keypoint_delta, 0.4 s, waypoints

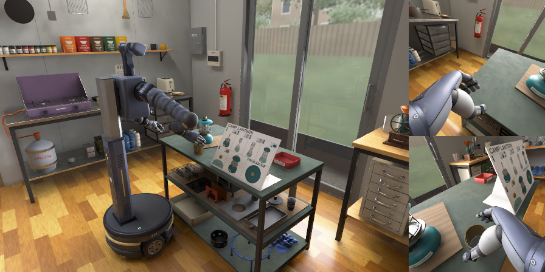R -53 662 1706, 33 72 61, 88 0 -47, 93, tips 15 -7 124, 21 100 125, 4 100 125, -12 101 121, -28 101 104. L -353 662 1931, 69 72 -5, -7 0 -100, 40, tips 15 -19 124, 21 -74 125, 4 -75 125, -13 -75 121, -27 -77 109. Base. Camera 1503, 0 35 94, 100 1 0

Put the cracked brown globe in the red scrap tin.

R504527508504501497495501500t500500500i500499500m500500500r500500500l500500500 L501500500499500496500500505t500499500i500500500m500500500r500500500l500500500 B500500500
